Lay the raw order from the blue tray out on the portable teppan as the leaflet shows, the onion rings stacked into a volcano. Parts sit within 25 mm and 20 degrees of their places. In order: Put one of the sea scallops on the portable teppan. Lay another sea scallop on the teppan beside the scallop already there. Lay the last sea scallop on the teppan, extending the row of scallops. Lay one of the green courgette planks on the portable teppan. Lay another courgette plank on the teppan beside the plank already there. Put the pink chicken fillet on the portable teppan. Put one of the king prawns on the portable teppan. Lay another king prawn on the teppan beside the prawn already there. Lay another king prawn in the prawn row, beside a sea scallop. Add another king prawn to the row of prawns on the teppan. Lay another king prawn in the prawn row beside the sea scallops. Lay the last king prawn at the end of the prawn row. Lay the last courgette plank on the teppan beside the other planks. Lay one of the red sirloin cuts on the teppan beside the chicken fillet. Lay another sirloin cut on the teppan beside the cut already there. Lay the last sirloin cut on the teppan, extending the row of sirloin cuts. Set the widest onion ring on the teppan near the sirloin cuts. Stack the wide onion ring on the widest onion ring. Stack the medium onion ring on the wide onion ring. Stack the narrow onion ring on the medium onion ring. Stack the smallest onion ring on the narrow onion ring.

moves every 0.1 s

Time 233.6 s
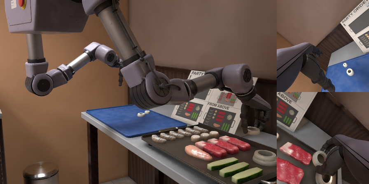C509 R600571480500600499587500549047t515516625i523578625m505577625r488542557l472539552e507528430 L483541605512588546449545427096t515512623i526395624m505394625r484394622l460398603e396538530

R510502466500485501500
R509507469500485501500
R508511474501487500500
R506516482501490500500
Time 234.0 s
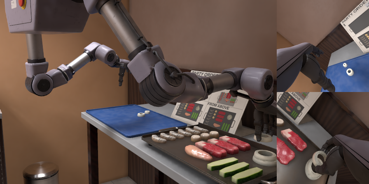C509 R604574467500600500575500567047t515516625i523578625m505577625r488542557l472539552e513522417 L483541605512588546449545427096t515512623i526395624m505394625r484394622l460398603e396538529

R503519488500493500500
R501518496
R500517499
R500512500500500500500t502507499m500497500
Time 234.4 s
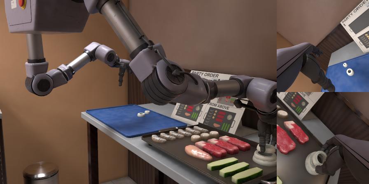C509 R604582464500600500570500571047t515516625i523578625m505577625r488542557l472539552e514522418 L483541605512588546449545427096t515512623i526395624m505394625r484394622l460398603e396538529

R500507500t501505499i500498500m500498500
R500504500t500502500i500499500m500499500
R500503500t499499500i500500499m500500499
Ri500501500m500501500
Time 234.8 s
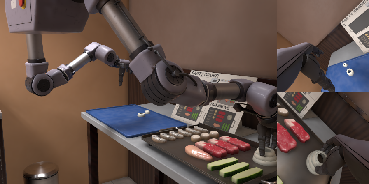C509 R605584464500600500570500571049t515515624i523578625m505577625r488542557l472539552e514522419 L483541605512588546449545427096t515512623i526395624m505394625r484394622l460398603e396538529

R500498500t500499500m500501500
R500488500t500499500i500501500m500501500
R500478500t500497500i500503500m500503500
R501479500t500495500i500505500m500506500r500499503l500499502
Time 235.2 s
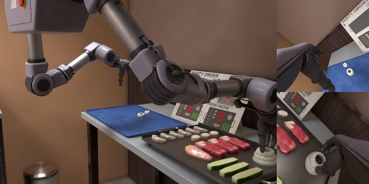C509 R605579464500600500570500571052t515513624i524580625m505579625r488542557l472539552e514521416 L483541605512588546449545427096t515512623i526395624m505394625r484394622l460398603e396538529

R500486500r500499505l500499504
R499493500r500498506l500499505
Rr500499505l500499505
R500500500r500500504
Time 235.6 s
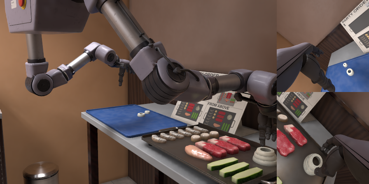C509 R605575464500600500570500571060t515509624i524584625m505584625r489540563l473538558e514520414 L483541605512588546449545427096t515512623i526395624m505394625r484394622l460398603e396538529

hold
hold
Rr500500501
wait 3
B500503504
